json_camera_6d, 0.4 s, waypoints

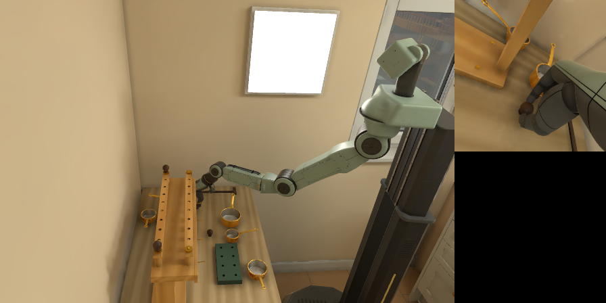R -178 281 1711, -5 86 50, -99 -12 12, 11, tips 20 35 148, 21 78 149, 8 52 89, -13 49 79. Base. Camera 1147, 5 -86 -51
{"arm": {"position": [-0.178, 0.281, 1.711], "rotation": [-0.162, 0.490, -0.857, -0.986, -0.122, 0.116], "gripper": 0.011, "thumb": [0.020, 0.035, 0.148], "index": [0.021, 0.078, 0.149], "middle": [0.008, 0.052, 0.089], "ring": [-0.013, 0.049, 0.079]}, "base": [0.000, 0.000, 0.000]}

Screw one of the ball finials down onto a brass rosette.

{"arm": {"position": [-0.178, 0.274, 1.706], "rotation": [-0.162, 0.490, -0.857, -0.986, -0.122, 0.116], "gripper": 0.000, "thumb": [0.022, 0.055, 0.142], "index": [0.024, 0.058, 0.143], "middle": [0.008, 0.052, 0.083], "ring": [-0.013, 0.049, 0.073]}, "base": [0.000, 0.000, 0.000]}
